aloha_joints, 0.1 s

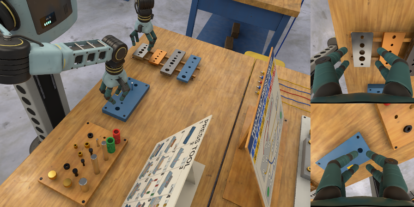R joints 103 30 -114 108 -83 71 16, 418 -82 100, -2 0 -100, -52 -85 1, 17, tips 19 -16 131, 19 16 132, -19 17 131, -19 -17 131. L joints 107 87 -125 133 -102 76 47, 333 315 67, 0 0 -100, 100 0 0, 66, tips 19 41 131, 19 -41 132, -19 -41 132, -19 41 131. Torso joints 744. Camera 791 -629 803, -24 62 -74, 90 43 7
[1.861, 1.526, -2.181, 2.321, -1.788, 1.329, 0.821, 0.59, 0.019, 0.041, 0.131, 0.019, -0.041, 0.132, -0.019, -0.041, 0.132, -0.019, 0.041, 0.131, 1.806, 0.530, -1.984, 1.887, -1.441, 1.240, 0.271, 0.15, 0.019, -0.016, 0.131, 0.019, 0.016, 0.132, -0.019, 0.017, 0.131, -0.019, -0.017, 0.131, 0.744]

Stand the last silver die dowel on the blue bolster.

[1.861, 1.525, -2.181, 2.322, -1.789, 1.330, 0.822, 0.59, 0.019, 0.042, 0.131, 0.019, -0.042, 0.132, -0.019, -0.041, 0.132, -0.019, 0.041, 0.131, 1.836, 0.767, -2.038, 1.980, -1.495, 1.246, 0.083, 0.15, 0.019, -0.016, 0.131, 0.019, 0.016, 0.132, -0.019, 0.016, 0.131, -0.019, -0.016, 0.131, 0.744]
